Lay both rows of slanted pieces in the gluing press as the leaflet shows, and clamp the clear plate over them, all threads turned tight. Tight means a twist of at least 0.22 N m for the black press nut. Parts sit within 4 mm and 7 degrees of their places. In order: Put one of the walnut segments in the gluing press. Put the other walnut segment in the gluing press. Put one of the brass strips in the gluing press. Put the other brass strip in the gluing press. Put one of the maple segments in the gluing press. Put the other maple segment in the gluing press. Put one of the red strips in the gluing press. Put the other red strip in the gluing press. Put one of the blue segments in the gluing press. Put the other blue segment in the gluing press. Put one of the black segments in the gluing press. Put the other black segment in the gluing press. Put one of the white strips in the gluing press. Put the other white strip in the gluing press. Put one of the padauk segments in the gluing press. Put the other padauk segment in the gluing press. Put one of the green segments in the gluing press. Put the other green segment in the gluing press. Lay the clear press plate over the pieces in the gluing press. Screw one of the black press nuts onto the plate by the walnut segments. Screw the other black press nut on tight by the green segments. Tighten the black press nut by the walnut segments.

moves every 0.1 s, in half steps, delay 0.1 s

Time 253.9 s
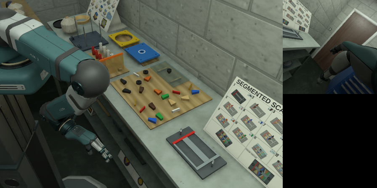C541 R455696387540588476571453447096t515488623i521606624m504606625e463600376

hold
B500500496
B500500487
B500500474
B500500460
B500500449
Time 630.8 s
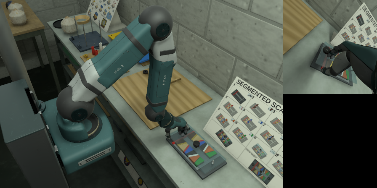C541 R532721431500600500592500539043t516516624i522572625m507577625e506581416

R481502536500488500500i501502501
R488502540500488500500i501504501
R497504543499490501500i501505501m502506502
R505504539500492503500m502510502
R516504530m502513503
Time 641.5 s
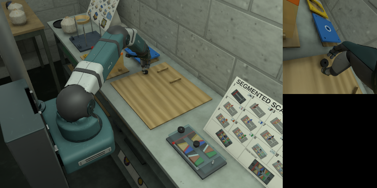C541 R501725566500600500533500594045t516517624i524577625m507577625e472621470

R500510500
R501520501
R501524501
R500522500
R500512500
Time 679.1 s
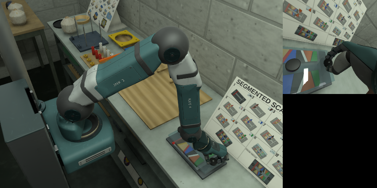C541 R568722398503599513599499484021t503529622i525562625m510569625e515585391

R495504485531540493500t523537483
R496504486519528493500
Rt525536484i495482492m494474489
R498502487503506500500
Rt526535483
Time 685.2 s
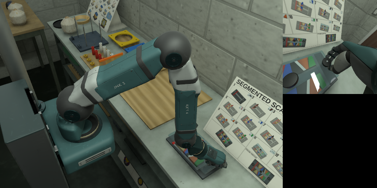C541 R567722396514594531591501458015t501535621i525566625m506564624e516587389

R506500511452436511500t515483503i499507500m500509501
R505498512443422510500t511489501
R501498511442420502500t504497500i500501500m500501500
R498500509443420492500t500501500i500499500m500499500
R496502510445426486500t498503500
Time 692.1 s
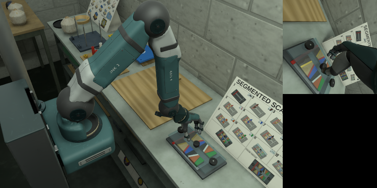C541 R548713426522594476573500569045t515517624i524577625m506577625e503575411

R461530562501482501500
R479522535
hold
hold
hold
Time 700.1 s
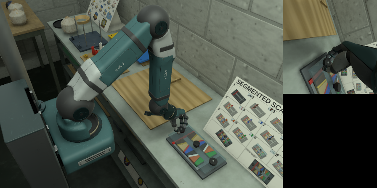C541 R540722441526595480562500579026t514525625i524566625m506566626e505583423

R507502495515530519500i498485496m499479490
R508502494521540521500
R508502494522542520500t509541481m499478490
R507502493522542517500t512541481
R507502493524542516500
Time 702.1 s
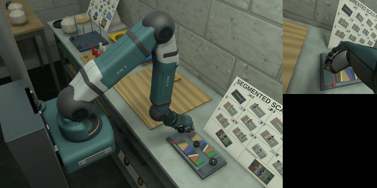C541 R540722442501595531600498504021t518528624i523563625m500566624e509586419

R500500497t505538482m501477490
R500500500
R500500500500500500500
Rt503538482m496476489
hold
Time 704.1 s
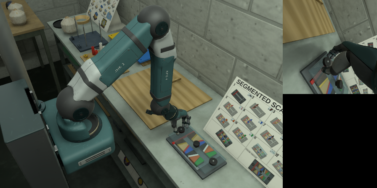C541 R540722440523595481565499576041t515519624i523575625m506576625e506583422

hold
Ri501499501
hold
Ri501499501
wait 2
R499506499499500501500t500511500i501487499m500489500
hold
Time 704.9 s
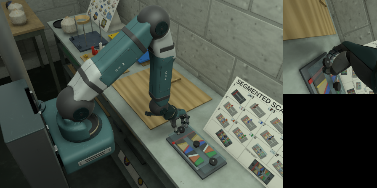C541 R540722441526595480562499578039t515519624i523573626m506574625e506583423

Rt500511500i500491499m500488500
Rt501497500i500499500m500498500
Rt502516496i498492498m500494497
R500506497502504504500t503531489i498485495m500487494
R501506496508518512500t505542482i497479492m499482491
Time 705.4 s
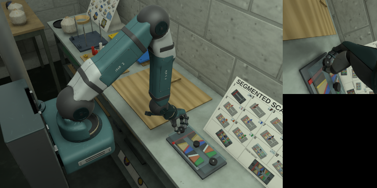C541 R540722441526595480562499578026t515524625i524566626m506565625e505583423

R505504494517532520500
R505504494521540521500i497479492m499481491
R505502494522542520500t507540482i496480493
R505502491522542517500t509540482
R504504490524542516500
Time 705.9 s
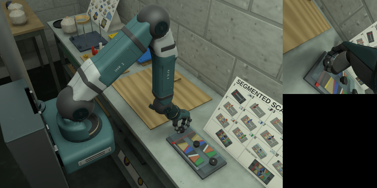C541 R540722441506599492582500557023t509526624i525563625m507566624e505582421

R504504490525544514500t514540482
R504504487526544513500
R502504489529544510500
R500504492529542507500t518537483i496479491
R498504493530542505500
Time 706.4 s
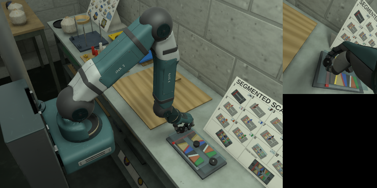C541 R541722440497599516598499522020t504529622i524564626m508565624e507583419

R498504493531540504500t522536485m497480491
R498504493521528503500
Rt526534485m498479490
hold
Rt527535484m501480491
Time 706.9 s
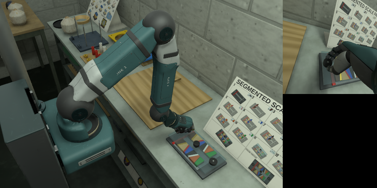C541 R541722440500595532600500501019t502531621i523564625m505565625e509585418

hold
Rt527536483i497477490m499479490
R499500501500500500500
hold
hold
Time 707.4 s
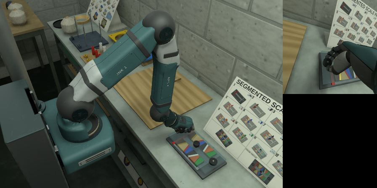C541 R540722440499595531600500503019t504531622i525564625m504565625e509585418

hold
R500502500504506501500t523532487i495479492m501483493
R500504500506508500500t510514497i497491497m501493498
R500504500504506501500t499499500i500501500m500502501
R500504503497498500500t499497500i500502500m500504501
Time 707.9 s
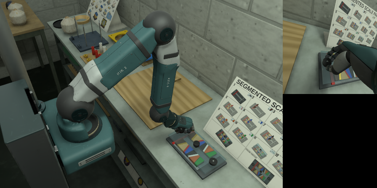C541 R540722440500595532600499501019t505530622i526565626m504564624e509586418

R500504508476470497500t500495500i500504500m500506501
R501502511454440494500t505490501i500509499m501511501
R499500510447426485500t510490502i498508499m501513501
R498500509449420479500t509494502i498505500m502512501
R495500509452420470500t506499501i499501500m502501500
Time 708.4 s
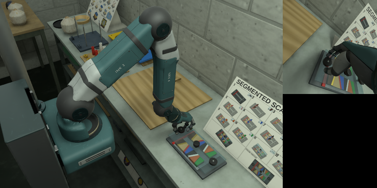C541 R540723440501600499589499545040t510520623i525574625m504576625e507583419

R492502506458426466500i500499500m502496500
R492504503475454477500t502501500i500499500
R496504502491484492500
R497504500
R497504500
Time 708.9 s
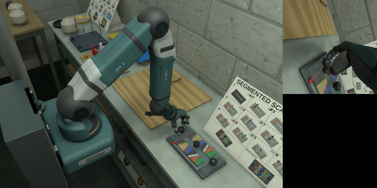C541 R541722441526594480562499578039t515520624i523573625m506574625e506583423

hold
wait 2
R499504499499500501500t500511500i501489500m500489500
hold
R497506497t500507500i500488500m500488500
Rt501503499i500501499m500502499
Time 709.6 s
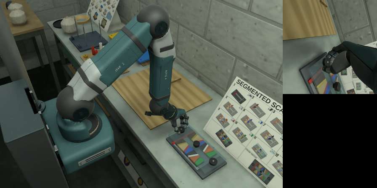C541 R540722441526594480562500579028t515523625i524566626m507566625e505583423

Rt502519494i499495497m499496496
R498506496502504504500t504534487i498488495m499489493
R501504496509518511500t505539483i498483494m499485493
R505502497518532519500t505536485
R507502495521540521500t505537484i498481494m499482493
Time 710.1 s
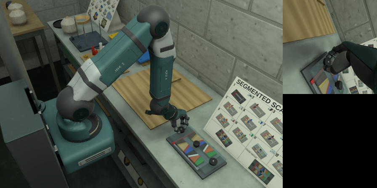C541 R540722441519597482568500573024t514527623i524566624m506566624e505583422

R507502495522542520500
R505502494524542518500t509537484
R505502491524542516500
R505502491526542513500t513537484i496485495
R504502493528544511500
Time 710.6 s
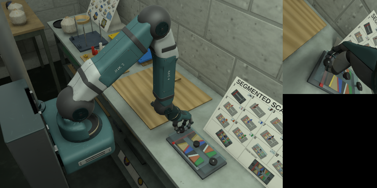C541 R540722441500600500590500544021t507528623i526563624m504566624e506582420

R504502490529544510500t517536484i495484494m501482492
R505502488530544508500
R504504487532544507500
R501504490531540504500t521535485i496482493
R500504494520526502500
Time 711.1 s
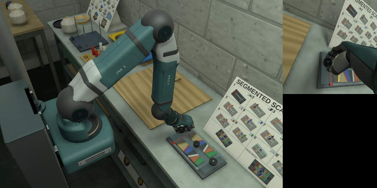C541 R540722440498596527600500508020t504530621i524564625m507566624e508584419

R500504494509512502500t524534485m498481492
R501504496504506501500
Rt526534485i497481492
hold
R501504496t527535484
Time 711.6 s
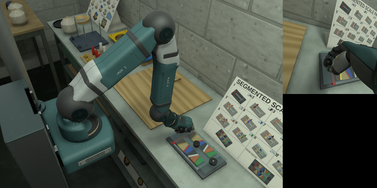C541 R540722440500595532600500501019t503531621i524564625m505566624e509586419

R500500500500500500500
R500500503
Ri496479492
hold
Rt522531487i497482493m500483493
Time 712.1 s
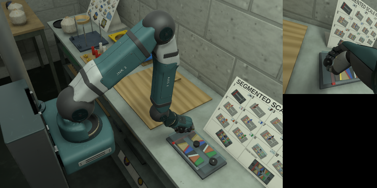C541 R540722441499595531600500503020t504531622i523565625m505566624e509585419

R501502499503506500500t511513497i500492497m500493497
R501504496504508501500t500499500i501500500m500501500
R501504496t500497500i501503500m500503500
R501504496500502500500t501495500i500505500m500504500
R503504500480476498500t506491502i500508500m501508501
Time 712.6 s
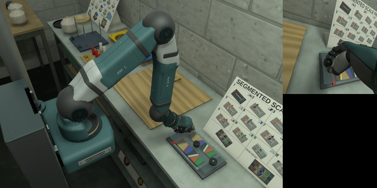C541 R540722441500595532600500501025t503528622i524567625m505568624e509586419

R503502505457444494500t511490503i500506500m501510502
R500500508447426487500t509494502i500503500m502511502
R498500509448422480500t506498501m502509502
R495500509453420471500t503501500
R491502508456422466500m500499500
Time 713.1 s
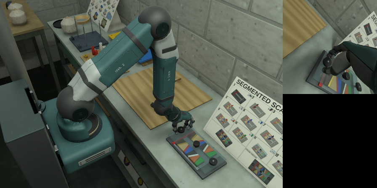C541 R541723440506600492583499555043t514519624i524574625m507580626e506583420

R492504503470448473500m500495499
R495504503488478489500
Rm500495500
Rt501506500i500498500m499498500
Rt501513498i500494499m499496499
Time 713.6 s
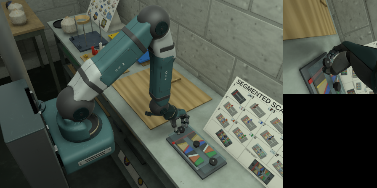C541 R540722441526595480562500579039t515520624i523573625m507575625e505583423

Rt500499500i501500500m500499500
hold
Rt500495501i501503501
Ri501504501
Rt500499500i501505501
Rt500505500i501500501m500497500
Rt501514500i501490501m500488500
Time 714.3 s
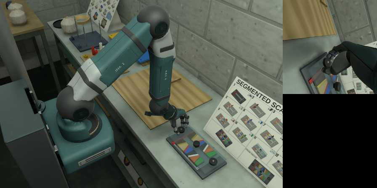C541 R540722441526595480562500579038t515519625i523571625m507574625e505583423

R500504497
R498504496499500501500t500503499i500497500m500498500
R500506497t501514496i499497498m499499498
Rt503529489i498489495m499491494
R500506497501504501500t505540482i498483493m499484492
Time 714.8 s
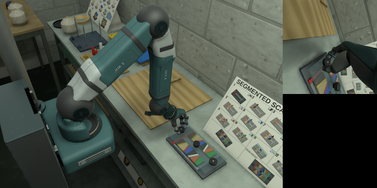C541 R540722441526594480562500579028t515524625i524567626m507567625e505583423

R503504497508516509500t505538483i498483494
R505502497515532519500t504539483i498480494m499483493
R508502497521542521500
R508502494525544520500t506538483i497481494
R507502493525544517500
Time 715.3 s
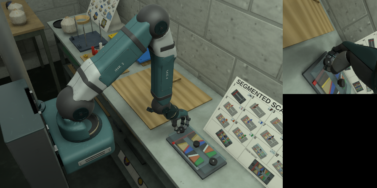C541 R540722441512598486575500566023t512527624i525564625m506566624e505582421

R507502493525544517500
R507502490528546514500t513539483i496484494m500481493
R506502487529546513500
R505502488529546510500
R504502487533546508500t518537484i496483493m499480492
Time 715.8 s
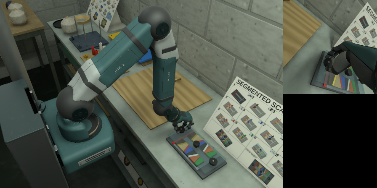C541 R540722441497600508595500532021t505529623i525563625m506567624e507583419

R504504487536548505500t521537484
R501504487537546504500
R501504493526532501500t522536484i496481492
R501504496
Rt525535483i495480491
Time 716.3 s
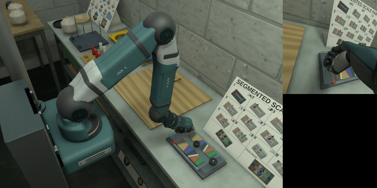C541 R540722440501593535600500497019t503531622i526564625m506566624e510586418

hold
hold
R501500501500500500500t526535483i495479491m499481491
hold
hold
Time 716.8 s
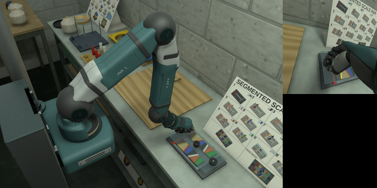C541 R540722440501594535600500498019t504532622i525565625m505566624e510586418

hold
Rt519526491i497484495m501486495
Rt506508499i499495499m500496499
Rt500499500i500501500m500501500
Rt500497500i500503500m499503500
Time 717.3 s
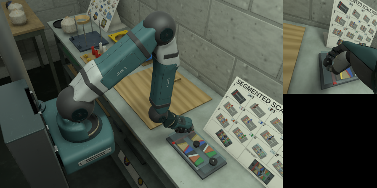C541 R540722440501594535600500498020t503531622i524566626m505567625e510586419

Rt502494500i500505500m500505500
Rt509489501i500509499m501509500
R500502497t512489502i500505500m502511501
Rt510494502m502510501
Rt505499501m502507501
